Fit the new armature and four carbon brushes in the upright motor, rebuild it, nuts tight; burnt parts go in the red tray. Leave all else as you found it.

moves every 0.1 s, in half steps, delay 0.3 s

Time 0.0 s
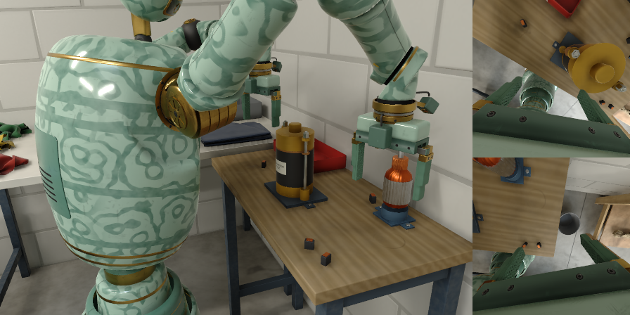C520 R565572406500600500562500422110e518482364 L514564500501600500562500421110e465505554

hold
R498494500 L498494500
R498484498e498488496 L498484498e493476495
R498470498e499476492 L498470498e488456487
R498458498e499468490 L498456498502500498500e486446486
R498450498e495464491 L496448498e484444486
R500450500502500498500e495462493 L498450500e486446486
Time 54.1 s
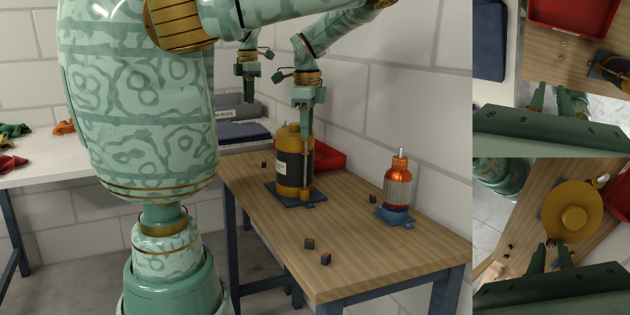C520 R540567476500600500549500587023e557484412 L507559549500600500531500405023e457484597

R500498500500432500500
R500498500500406500500
R500498500498390500500
R500498500498384500500
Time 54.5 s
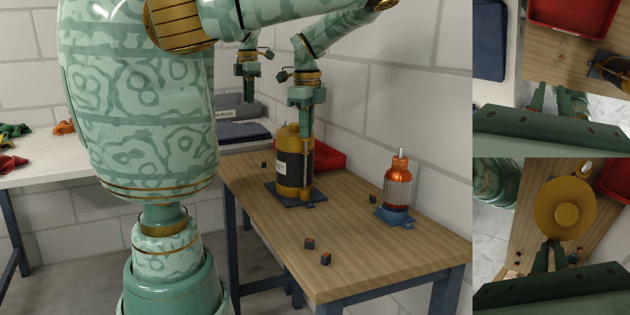C520 R540567476500600500556500583012e557484412 L507559549500600500531500405023e457484597

R500498500498382500500
R500498500498382500500
R500498500498382502500e493476511
R502498500498382502500
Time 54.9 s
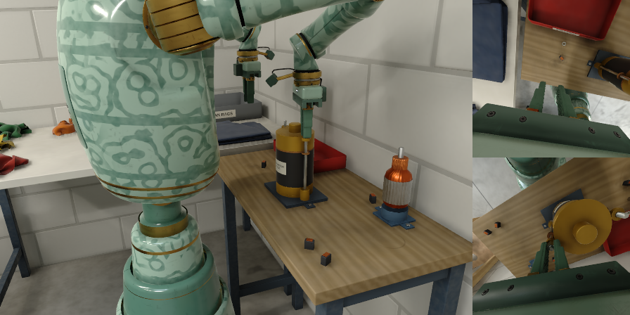C520 R540567476500600500482500598012e557480413 L507559549500600500531500405023e457484597

R502498500498382500500
R502498498500382500500
R502498500500382500500
R502498500498382500500
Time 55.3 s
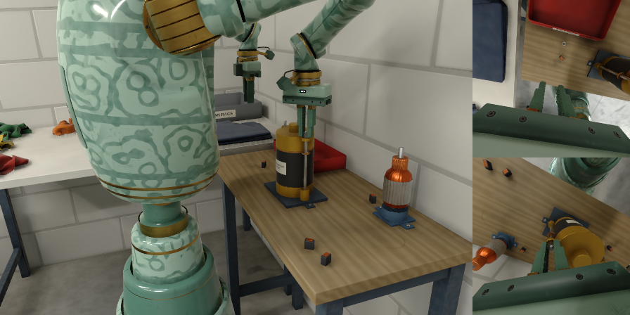C520 R540567476500600500412500547012e555476415 L507559549500600500531500405023e457484597

R502496500498382500500
R502496500498382500500
R502496500500382500500
R502496500500382500500
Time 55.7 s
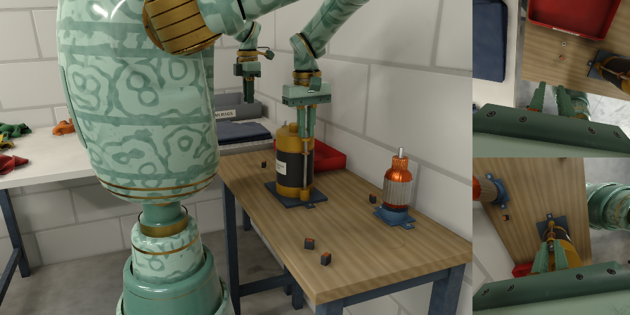C520 R540567476500600500408500461012e554473417 L507559549500600500531500405023e457484597

R504496500498384500500
R504496500498398500500
R504496500498418500500e495488507
R504496500500452500500
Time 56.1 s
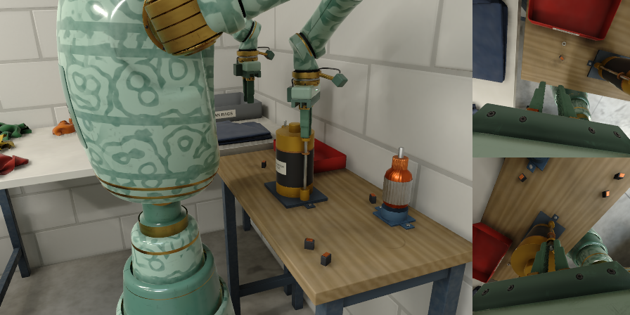C520 R540567476500600500472500404012e553471418 L507559549500600500531500405023e457484597

hold
hold
R504496500500534498511
R504496500500570498500
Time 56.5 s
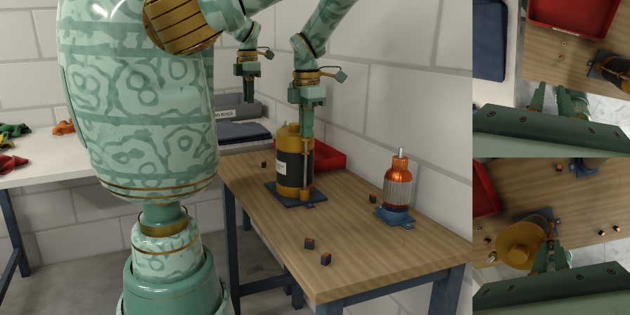C520 R540567476500600500531501405012e553469419 L507559549500600500531500405023e457484597

R500498500500596500500
R498500500502612500500
R498500498502618498500e502506498
R498500498500618498500
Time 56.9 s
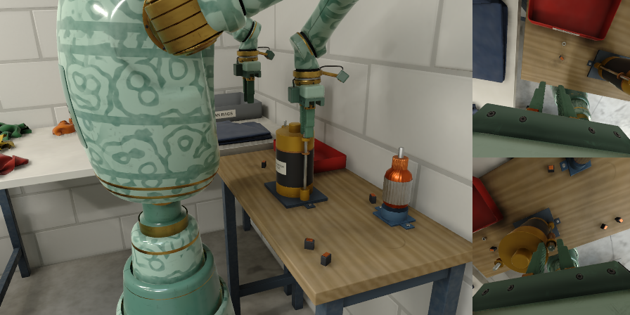C520 R540567476500600500508500400023e553469419 L507559549500600500531500405023e457484597

R498500500500618500500
R500500500502620500500
R500500500502618498500
R498500498502618498500
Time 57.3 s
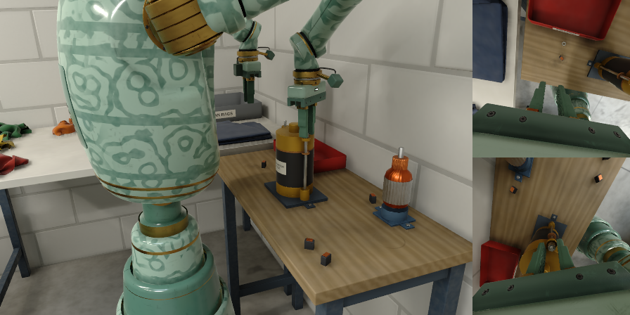C520 R540567476500600500429500429023e554471418 L507559549500600500531500405023e457484597

R498500500502620498500
R500498500500620500500e503512496
R500500498500618500500
R498500498500618498500
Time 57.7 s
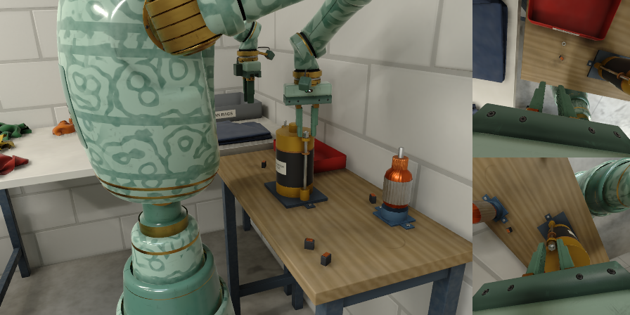C520 R540567476500600500401500511023e555475416 L507559549500600500531500405023e457484597

R498500500502618498500
R500498500502618498500
R500498500502620500500e503518494
R498500500500616500500
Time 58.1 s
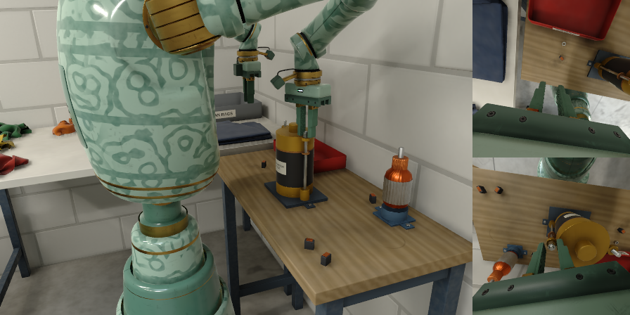C520 R540567476500600500447500585023e556478414 L507559549500600500531500405023e457484597

R498500500500602498500
R498500498500582498477
R500500500502544500500
R500500500500504500500
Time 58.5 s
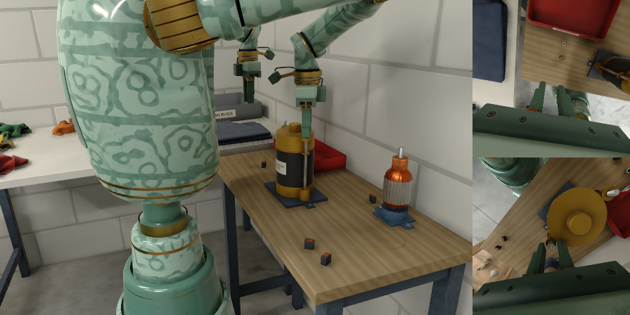C520 R540567476500600500532500595023e557482412 L507559549500600500531500405023e457484597

R500500500500464500500
R500500500500432500500
R500500500500408502500
R500500500498392502500e495476511
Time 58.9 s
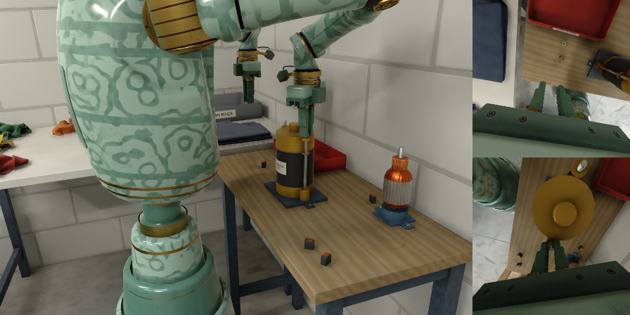C520 R540567476500600500563500577012e557484412 L507559549500600500531500405023e457484597

R500500500498382500500
R502500500500382500500
R502500500500382500500
R502500500498382500500
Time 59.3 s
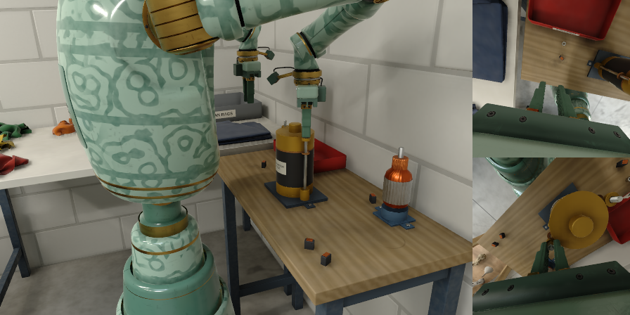C520 R540567476500600500504500600012e557481413 L507559549500600500531500405023e457483597

R502498500498382500500
R502498500500382500500
R502498500500382500500
R502498500498382500500
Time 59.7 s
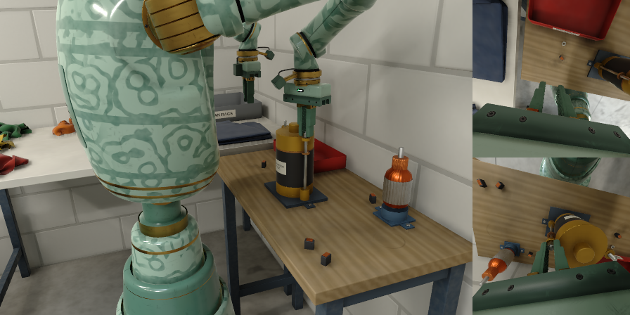C520 R540567476500600500424500565012e556477415 L507559549500600500531500405023e457483597

R502498500498382500500e493482511
R502498500500382500500
R502498500500382500500
R502498500498382500500
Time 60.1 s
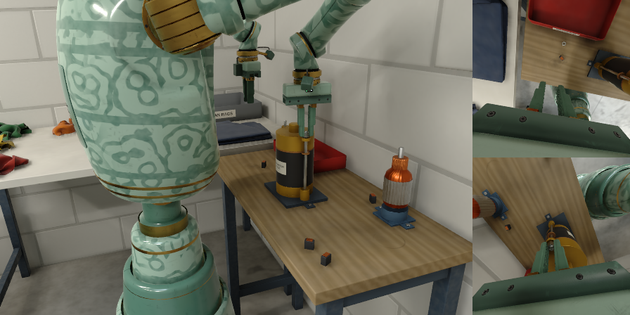C520 R540567476500600500402500482012e555474416 L507559549500600500531500405023e457483597

R502498500498382500500
R502498500498384500500
R502498500498398500500
R502498500498418500500
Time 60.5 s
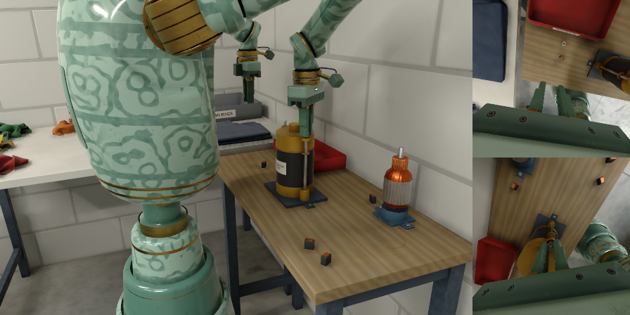C520 R540567476500600500452500412012e553471418 L507559549500600500531500405023e457484597

R502498500500454500500
R502498500500484500500
hold
hold
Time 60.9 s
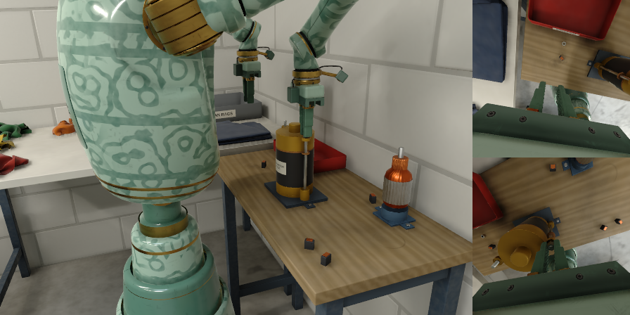C520 R540567476500600500525500403012e553469419 L507559549500600500531500405023e457484597

R502498500500534500511
R502498500500570498500e500498500
R500500500500596498500
R500500500500612498500
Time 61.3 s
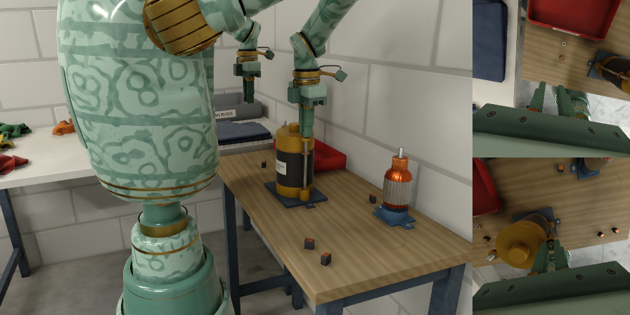C520 R540567476500600500532500405012e553469419 L507559549500600500531500405023e457484597

R500500498502618500500
R500498498502618500500
R498498498502618498500e502506498
R498500500502620498500
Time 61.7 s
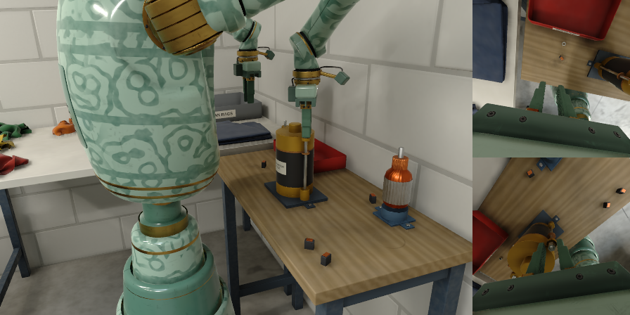C520 R540567476500600500467500406023e553470419 L507559549500600500531500405023e457484597

R498500500502620500500
R500500500500620500500
R500500500500618498500
R498500500502618498500e503508494
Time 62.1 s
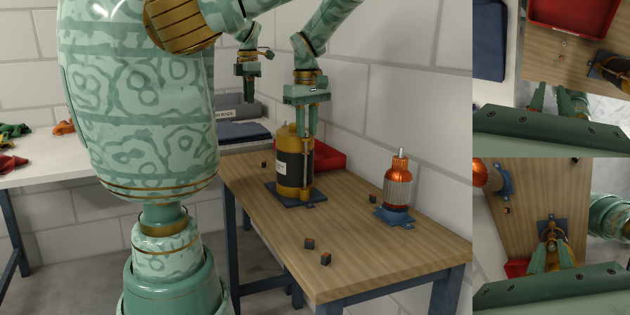C520 R540567476500600500406500467023e554472417 L507559549500600500531500405023e457483597

R498498500502618498500
R500498498500620500500
R500500498500620500500
R500500500502618498500
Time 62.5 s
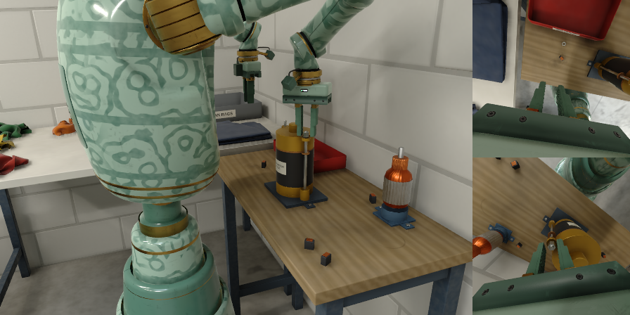C520 R540567476500600500415500553023e555475415 L507559549500600500531500405023e457484597

R498500500502620498500
R498500500500618500500e503518496
R498500500500602500500
R498500498500580498477
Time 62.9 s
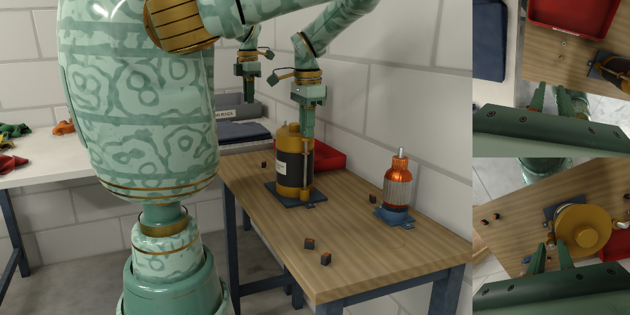C520 R540567476500600500488500599023e556479413 L507559549500600500531500405023e457484597

R500498498500544498500
R500498500500506500500
R500498500500464500500
R500498500500432500500
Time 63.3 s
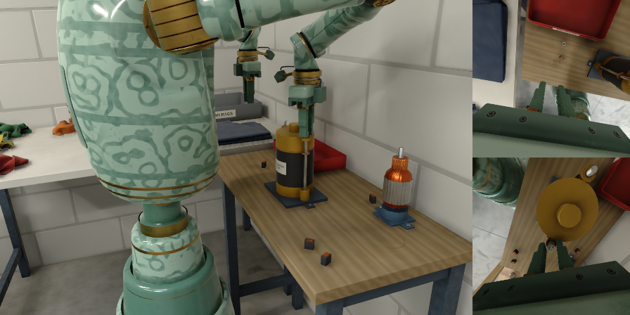C520 R540567476500600500560500580013e557483412 L507559549500600500531500405023e457484597

R500498500500406502500
R500498500500390502500
R500498500498384500500
R500498500498382500500e495474513
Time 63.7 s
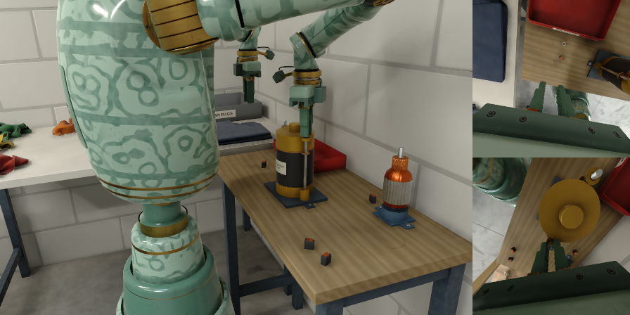C520 R540567476500600500543500590012e557482412 L507559549500600500531500405023e457484597

R500498500498382500500
R502498500498382500500
R502498500498382500500
R502498500500382500500
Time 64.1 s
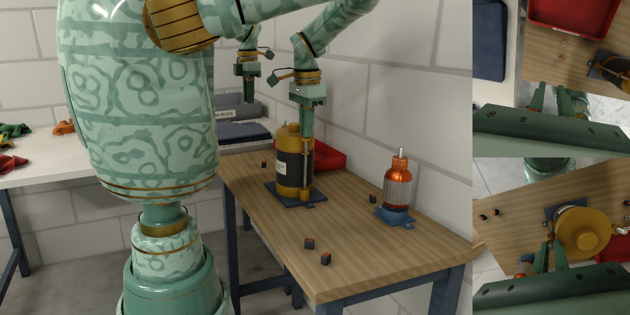C520 R540567476500600500460500591012e556478414 L507559549500600500531500405023e457483597

R502498498498382500500
R502498498498382500500
R502498500498382500500
R502496500498382500500
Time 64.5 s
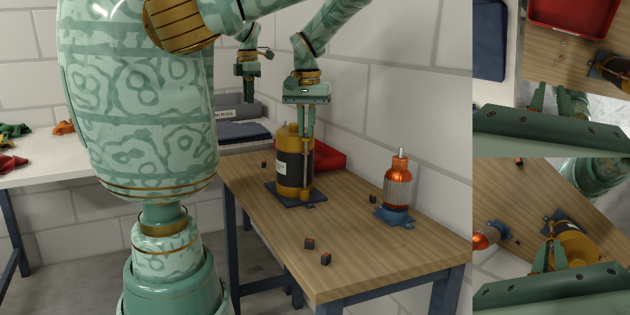C520 R540567476500600500403500526012e555475416 L507559549500600500531500405023e457483597

R502496500498382500500
R502496500498382500500
R502496500498382500500
R504496500498386500500e493484509
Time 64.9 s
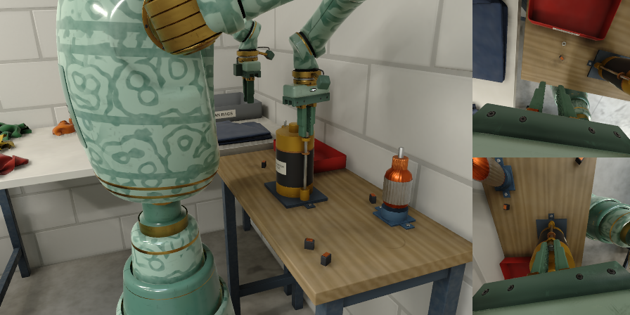C520 R540567476500600500419500441012e554472417 L507559549500600500531500405023e457483597

R504496500498398500500
R504496500498418500500
R504496500500454500500
R504496500500484500500
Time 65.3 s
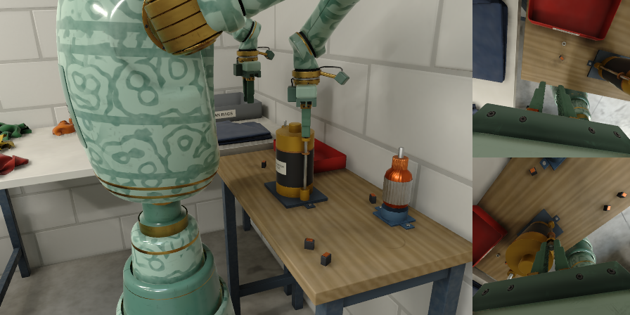C520 R540567476500600500494500400012e553470419 L507559549500600500531500405023e457483597

hold
hold
R504496500500536498511
R504496500500572498500
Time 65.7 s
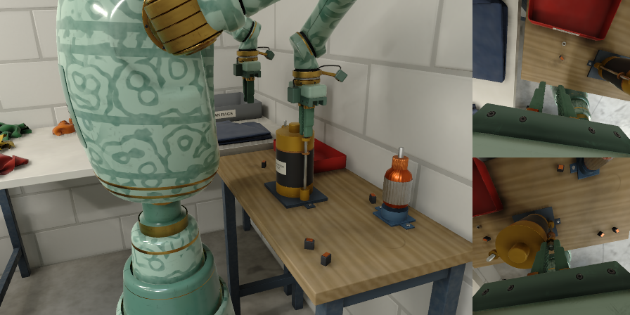C520 R540567476499600500532500405012e553469419 L507559549500600500531500405023e457483597

R500498500500596498500
R498500500502610498500
R498500498502618498500e503506494
R498500498502618500500
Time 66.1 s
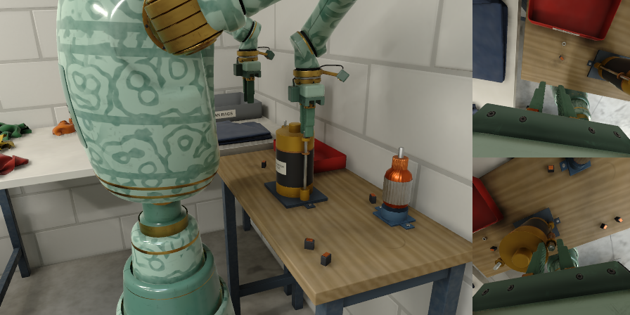C520 R540566476500600500508500400023e553469419 L507559549500600500531500405023e457483597

R498500500502620500500
R500500500502620500500
R500500500500618498500e503508496
R498500498500618498500
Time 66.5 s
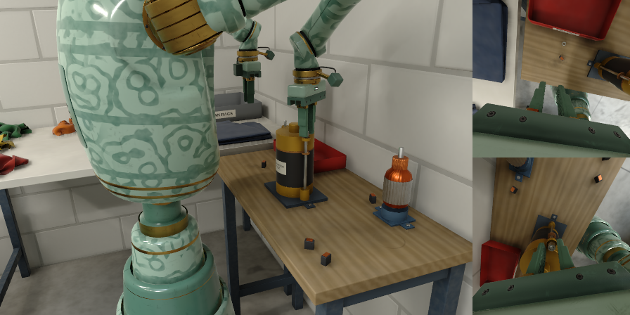C520 R540566476500600500430500429023e554471418 L507559549500600500531500405023e457483597

R498498500502618498500
R500498500502618500500
R500500498502618500500
R500502498500620498500e503510496
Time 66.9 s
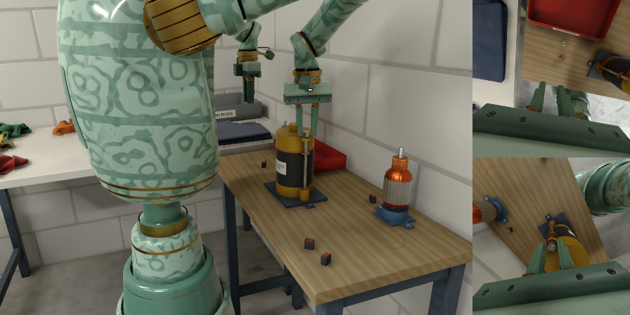C520 R540567476500600500401500511023e555473416 L507559549500600500531500405023e457484597

R498500500500618498500
R498498500502618498500
R498500500502620500500
R500500500502616500500
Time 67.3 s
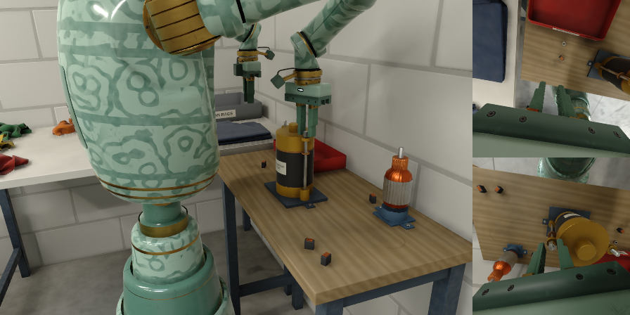C520 R540567476500600500447500585023e556477414 L507559549500600500531500405023e457484597

R498500500500602500500
R498498500500582500477e502506496
R500498500500544500500
R500500500500504498500
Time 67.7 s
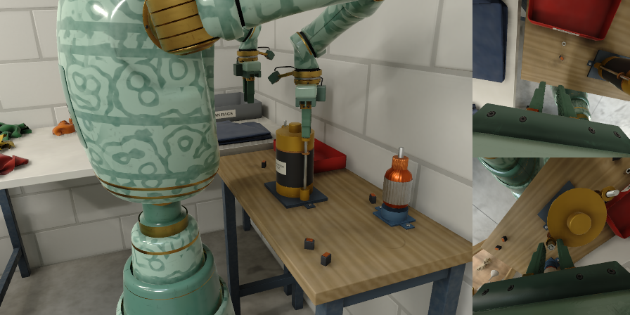C520 R540567476500600501532500595023e557481412 L507559549500600500531500405023e457484597

R500498500500464500500
R500498500500432500500
R500498500500406500500
R500498500498390500500
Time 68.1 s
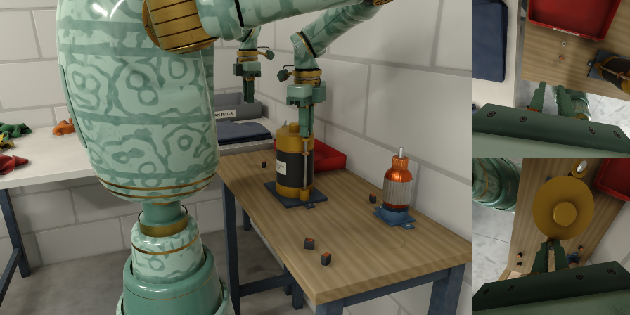C520 R540566476500600500563500577012e557482412 L507559549500600500531500405023e457483597

R502498500498384500500
R502498500498382500500
R502498500500384500500
R502498500500384500500
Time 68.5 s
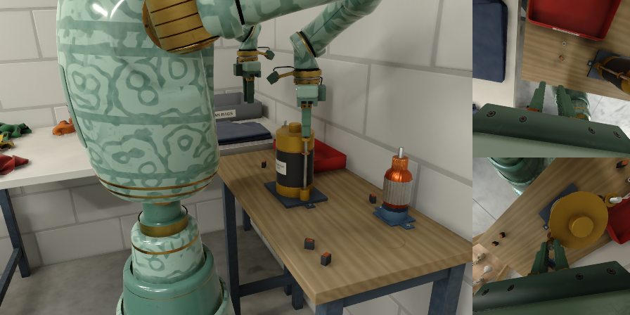C520 R540566476500600500503500600012e556479413 L507559549500600500531500405023e457483597

R502498500498382500500
R502498500498382500500
R502498500498382500500
R502498500498382500500
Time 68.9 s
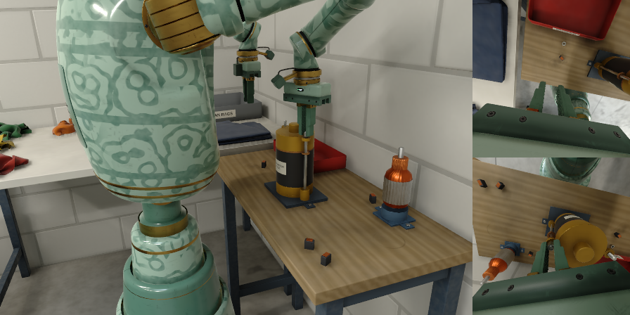C520 R540566476500600500424500565012e555476415 L507559549500600500531500405023e457483597

R502498500498382500500e493480509
R502498500500382500500
R502498500498380500500
R502498500498382500500
